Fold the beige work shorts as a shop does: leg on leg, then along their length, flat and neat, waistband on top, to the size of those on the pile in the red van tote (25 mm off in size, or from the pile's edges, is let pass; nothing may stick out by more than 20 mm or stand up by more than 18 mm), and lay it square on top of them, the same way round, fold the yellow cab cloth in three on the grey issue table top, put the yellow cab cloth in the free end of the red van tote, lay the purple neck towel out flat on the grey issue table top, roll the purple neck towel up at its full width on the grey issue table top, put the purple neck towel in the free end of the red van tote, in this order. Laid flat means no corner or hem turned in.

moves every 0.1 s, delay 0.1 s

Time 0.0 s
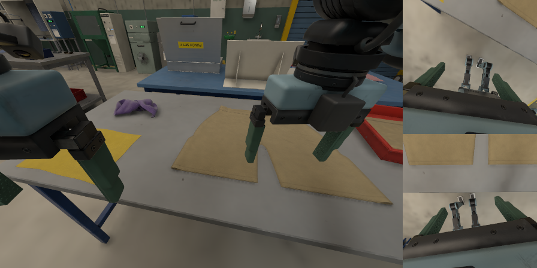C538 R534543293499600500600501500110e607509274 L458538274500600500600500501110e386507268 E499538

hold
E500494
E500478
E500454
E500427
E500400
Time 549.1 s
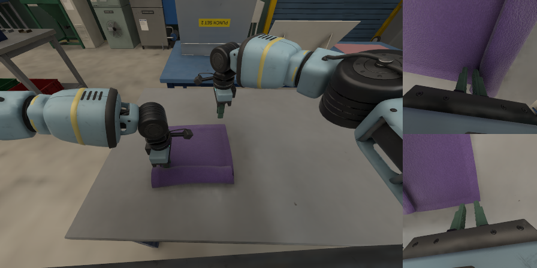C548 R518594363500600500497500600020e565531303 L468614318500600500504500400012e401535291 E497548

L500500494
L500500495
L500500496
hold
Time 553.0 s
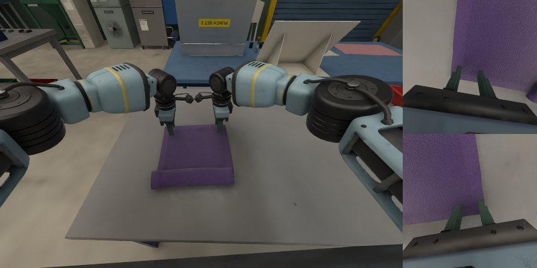C548 R518612363500600499497501600036e564541303 L468611358500600499504499400036e422540298 E497548

R500501500
hold
hold
R500502500 L500502501
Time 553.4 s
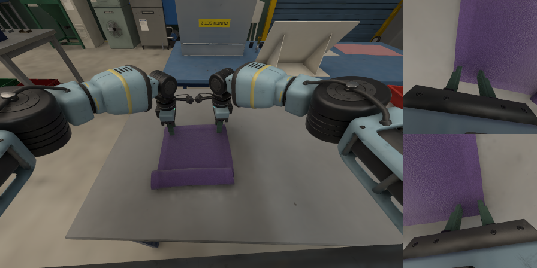C548 R518612363500600499497501600036e564541303 L468612359500600500504500400036e424542298 E497548

R500504501 L500504502
R499506501 L500507503
R499507502 L500507504
R500507501 L500507503
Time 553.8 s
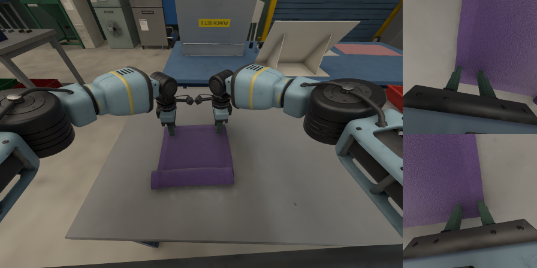C548 R518614363500600499497501600036e563542303 L468614360500600500504500400036e425543298 E497548

R501505501 L500505502
R501504501 L500503501
L500503501
hold
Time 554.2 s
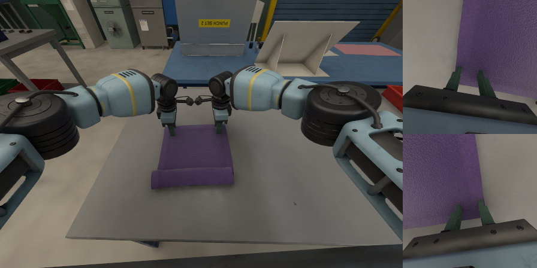C548 R518615364500600500497500600036e563544304 L468616361500600500504500400036e427544298 E497548

hold
R500504499500500500490 L500503500500500500490
R501504499500500500490 L500503500500500500490
R501504499500499500490 L500502499500500501490
R501504499500500500490 L500502499500500501490
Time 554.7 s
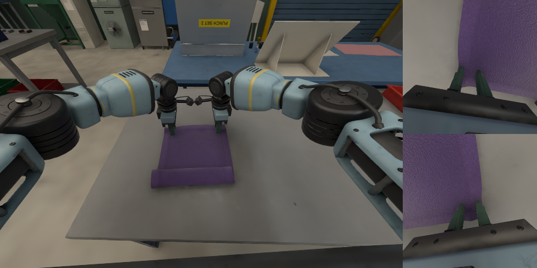C548 R518615364500600500497500600027e563544304 L468616361500600500504500400027e427544298 E497548

R501504498499500500490 L500503499500500500490
R501504498499500500491 L500503498500500500491
R501504498500500499491 L500503498500500500494
R501504498500500499494
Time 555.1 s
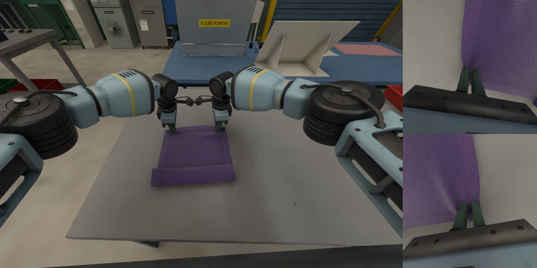C548 R518615363499600500497500600013e564543303 L468616360500600500504500400008e426544298 E497548

R501504498499500500494 L499503499
R501504498499500500495 L499503498
R501504498500500500495
L499503498500500500490
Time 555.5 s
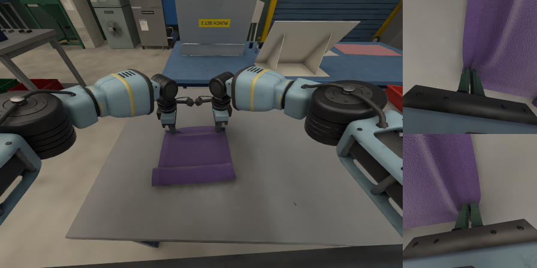C548 R518615363499600500497500600007e564543303 L468616359500600501504501400005e425544298 E497548

hold
R501504499
R501504499499500499500
hold
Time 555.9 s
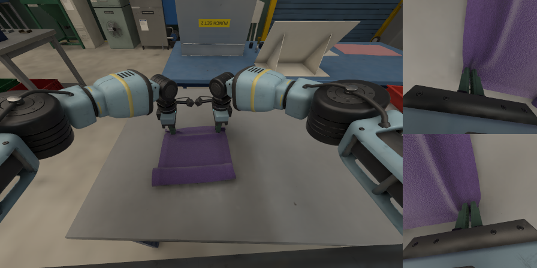C548 R518615362499600500497500600007e565543303 L468615359500600501504501400004e424544298 E497548

hold
R501499497 L500498498
R502494496 L500493496
R502488495 L499487495
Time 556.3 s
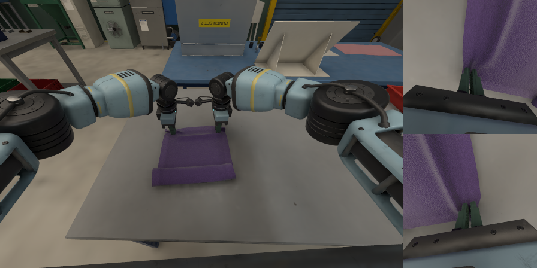C548 R518615362500600500497500600006e565543303 L468615359500600501504501400004e424543298 E497548

R501484494e507487500 L499484494
R501482493e508484499 L500482493e494485499
R501481492 L500482491
R501480490500500500490 L500480490
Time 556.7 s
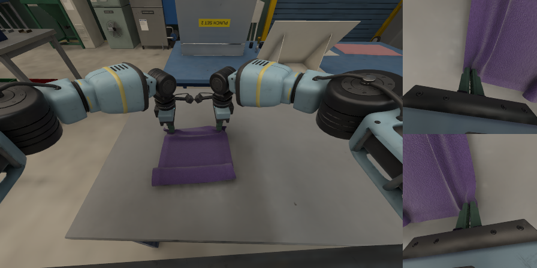C548 R518609359500600500496500600005e569538303 L468609356500600501504501400004e421539297 E497548

R500480488 L500479488499500500500
R500478487 L500477487
R501477485 L500478485
R501477484e512481496 L500477484
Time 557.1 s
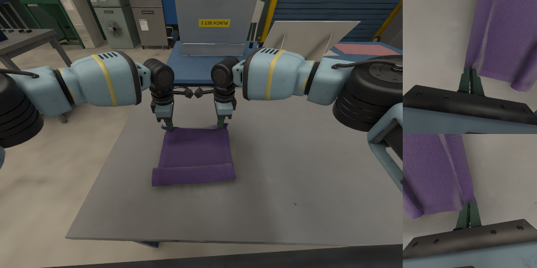C548 R518600354500600500496500600004e574532302 L468600351500600500504500400004e416533296 E497548

R501477483 L500477482e489482495
R501476481 L500477480
R501476479 L500477479
R501479477 L501478477
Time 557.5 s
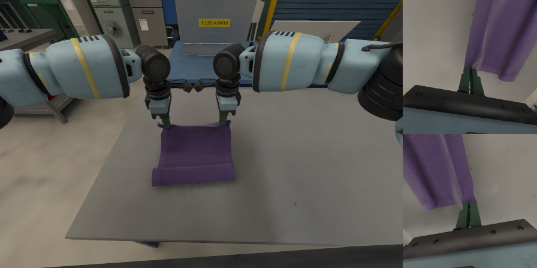C548 R519589347500600500496500600004e579524300 L468590344500600501503501400004e411526293 E497548

R501480476 L501479476
R501481474 L501481474
R501482472 L500482472
R501484471e512485492 L500485470e489485490
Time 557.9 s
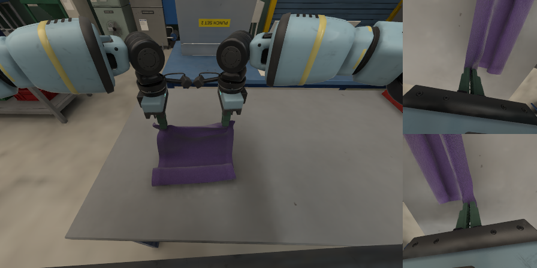C548 R519581337500600500496500600004e585518297 L469580333500600501503501400004e405520290 E497548

R502486470e511484491 L501487470
R502490469 L501490469
R501493469 L501493468
R501495469 L500495469499499500500
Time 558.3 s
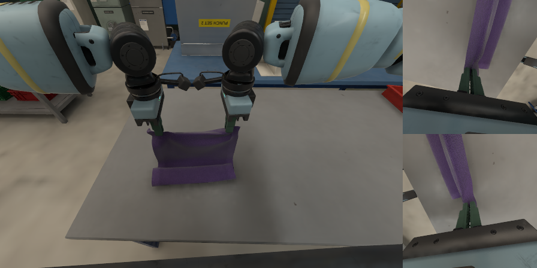C548 R519575324500600500496500600004e590512293 L469575320500600501503501400004e400515286 E497548

R501498469 L500498469
R501502470 L501502469
R501506471e505496496 L501506470e494497495
R502509472e504496496 L500509473e495497496
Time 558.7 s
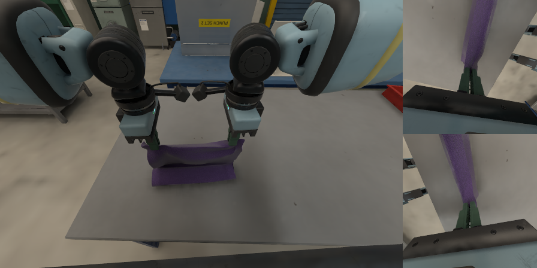C548 R519574310500600500496500600004e594511291 L469574307500600501504501400004e396514284 E497548

R502510474 L500511475
R501511477 L501512477
R501513480 L501513479
R501514482 L500514481
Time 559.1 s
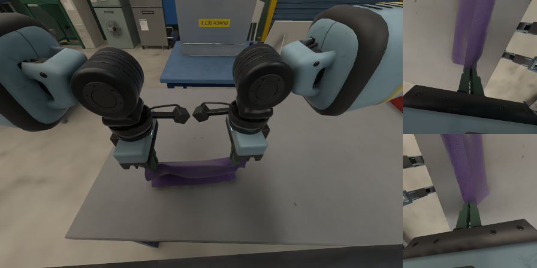C548 R519578299500600500496500600004e595510290 L469578296500600501504501400004e394513282 E497548

R501514483 L500514483
R500513485 L500513485
R500513487 L500513488
R500512490 L500512490
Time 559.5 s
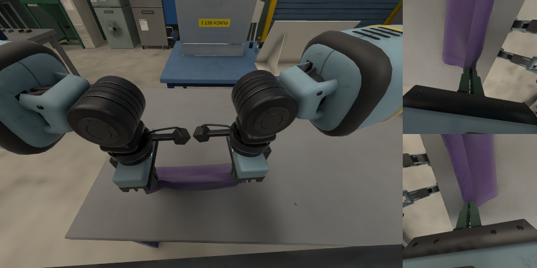C548 R519584292500600500496500600004e595512291 L469584288500600501504501400004e394516283 E497548

R501510492e498500501 L500510492e501501501
R501506495 L500506494
hold
hold
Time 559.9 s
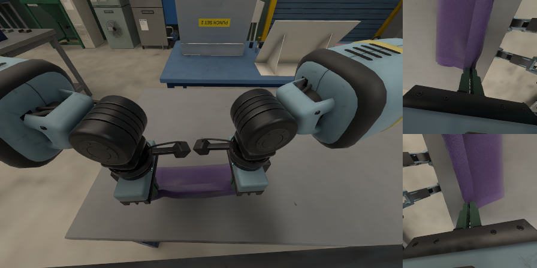C548 R519588288500600500496500600004e594512291 L469588285500600501504501400004e395517284 E497548

hold
hold
hold
L499500501
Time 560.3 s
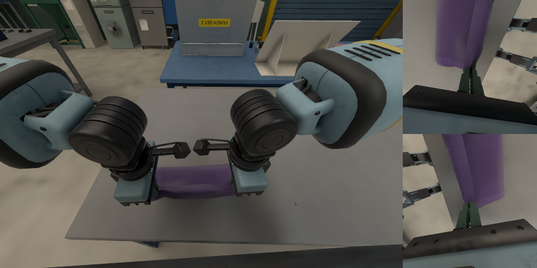C548 R519588288500600500496500600004e594513291 L469588285500600500504500400004e395517284 E497548

hold
L499500501
hold
hold
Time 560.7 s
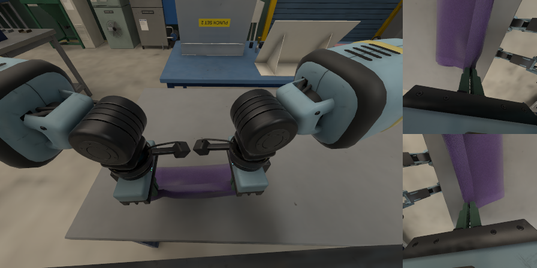C548 R519588288500600500496500600004e594513291 L469588285500600500504500400004e394517284 E497548

R501504497 L500504497
R501508495 L500508495
R500511493 L500512493500501500500
R500514491 L500514491
R501516490 L500516490
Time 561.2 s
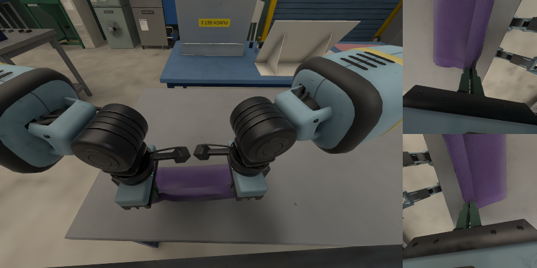C548 R519591287500600500496500600004e593514292 L469591283500600501504501400004e395518284 E497548

R501517491 L499517490
R500519491 L499519491
R500520492 L499520493
R500520493e494509505 L499520493e504509505
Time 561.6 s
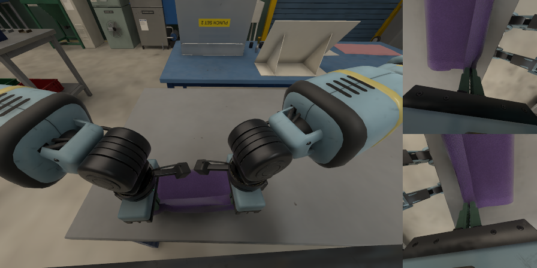C548 R519598283500600500496500600004e591518294 L469598279500600501504501400004e396522286 E497548

R500519494e495508505 L500519494e504508505
R500518494e495509505 L500518495
R500516496 L499517496
R499514497 L499514497
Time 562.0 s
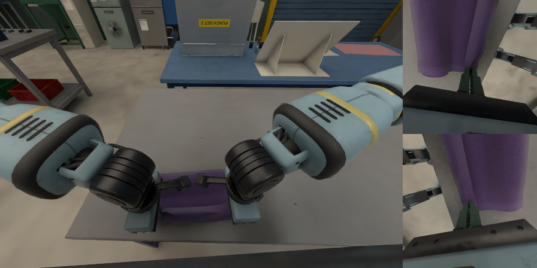C548 R519607280500600500496500600004e589523297 L469607277500600501504501400004e398527288 E497548

R499511498 L499511498
R500506499 L499506499
hold
hold
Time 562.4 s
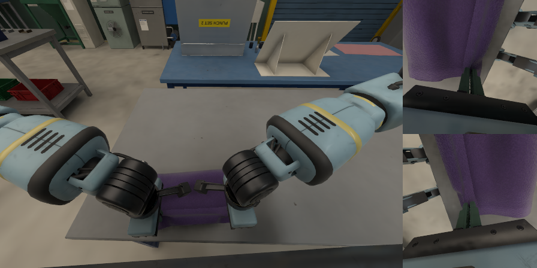C548 R519612279500600500496500600004e587526298 L469612276500600501504501400004e398531289 E497548

hold
R500499499500500500540 L500499499500500500540
R501498498500500500540 L500498498500500500540
R501498497500500500540 L500498497500500500540
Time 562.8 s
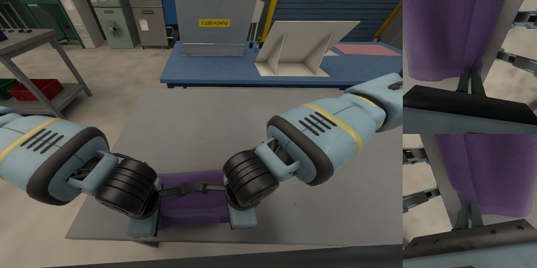C548 R519611279500600499496501600016e587526298 L469612276500600501504501400014e398531289 E497548

R500498497500500500527 L500498497500500500529
L500498498
hold
L500500500
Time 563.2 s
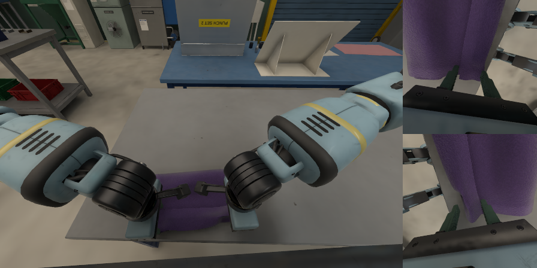C548 R519611278500600500496500600050e587525298 L469611275500600501504501400050e398530289 E497548

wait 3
R500493499 L500494498
R500487497 L500487497
R500481497 L500481498
R500479500 L500478500
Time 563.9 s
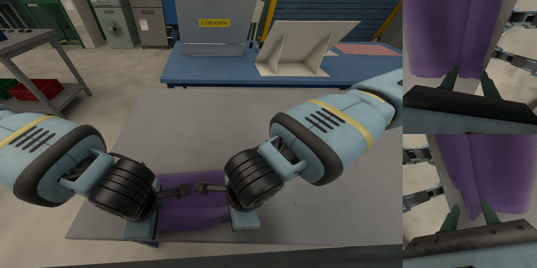C548 R519608277500600499496501600050e588524297 L469608274500600501504501400050e398529288 E497548

R500478504 L500477503
R500478507e506484493 L500478507
R500481509 L500482509e498487495
R499486509 L500486509e498487495
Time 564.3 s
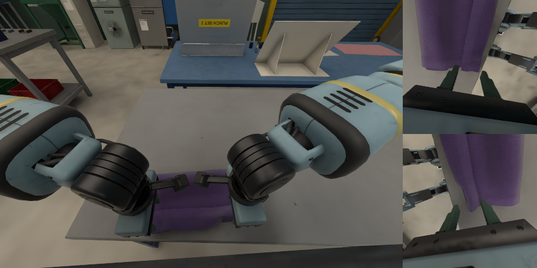C548 R519598278500600499496501600050e590517295 L469599275500600501504501400050e396523286 E497548

R500493506 L500492506e499493497
R500498502
hold
hold
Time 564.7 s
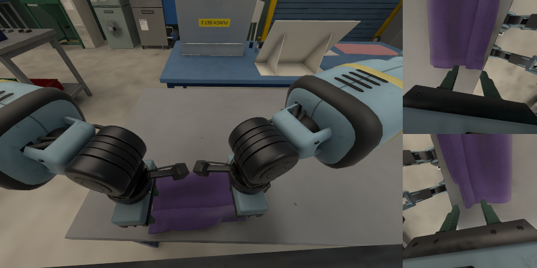C548 R519594281500600499496501600050e591515293 L469595278500600501504501400050e395519285 E497548

R498501506502500500508 L502501507501500500507
R496502513503500500500 L504501514502500500500
R494504519504500500500 L506503518504500501500
R494505521505500500500 L507505520505500501500
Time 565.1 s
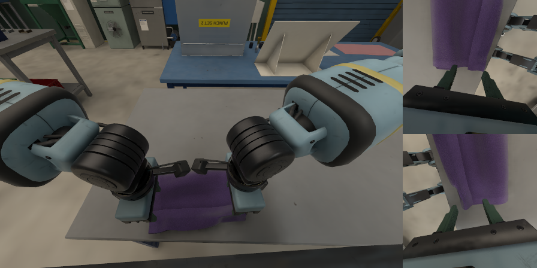C548 R518595284500600502496498600058e590515294 L469595281500600502504502400057e396520285 E497548

R494507520505500501500 L507507520505500500500
R493509518505500501500 L506510518505500500500
R494513515505500500500 L505513514505500500500
R495516512505500500500 L504516511505500500500
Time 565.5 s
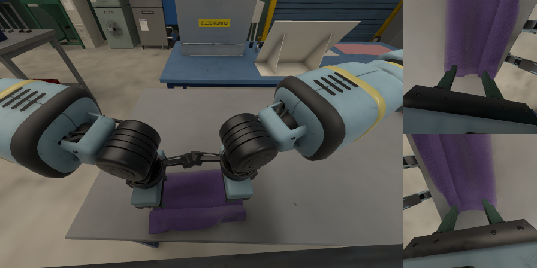C548 R516598292499600509496491600058e588517295 L472598289499600509504509400057e399521288 E497548

R496517508e491505504 L503517508504500500500
R497515505503500501500e493504503 L502515505503500500500
R498509503e496503502 L501509503
Re499503501 L500503501
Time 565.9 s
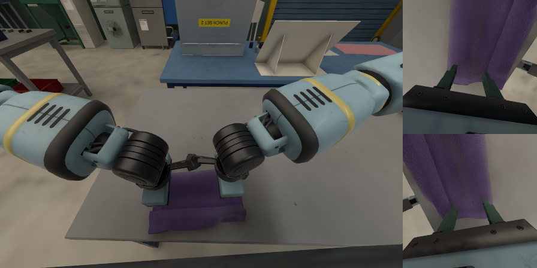C548 R514605296499599514496486599058e585520297 L474605292499599515504515401057e402525290 E497548

hold
hold
R501502500 L500502500
R501505500 L500505500
